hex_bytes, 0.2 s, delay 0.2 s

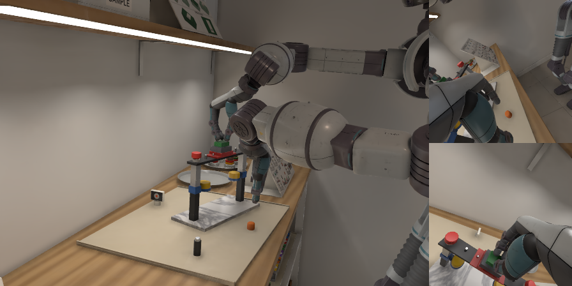R 40 229 1318, 0 100 0, -80 0 60, 6, tips 22 43 153, 34 70 155, 9 70 155. L 144 356 1128, -1 100 0, -23 0 -97, 46, tips 22 -13 153, 22 -103 155, 9 -54 92. Base. Camera 1327, 1 19 98, 100 -5 0

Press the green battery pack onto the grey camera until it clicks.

800800800800800800FFF8017C081580A83380A8008338148008008008008008009E8800800800800800800800800800800800800
